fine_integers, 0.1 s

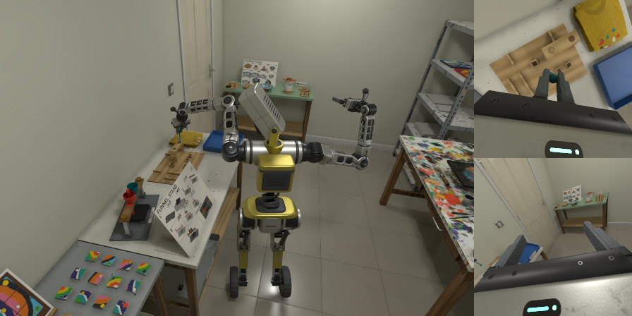R 360 -441 1326, 94 33 -9, 31 -94 -13, 110. L 442 552 1057, 34 25 -90, 60 -80 0, 15. Base. Camera -1187 247 1929, 83 -4 -55, -3 -100 3
36044,-44134,132607,-21058,-2101,-18735,11000,44227,55205,105691,-27882,-9313,-6247,1498,0,0,0

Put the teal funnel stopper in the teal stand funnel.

36060,-44133,132592,-21061,-2101,-18730,11000,39829,57134,108619,-26895,-11192,-5962,1002,1,-3,-2
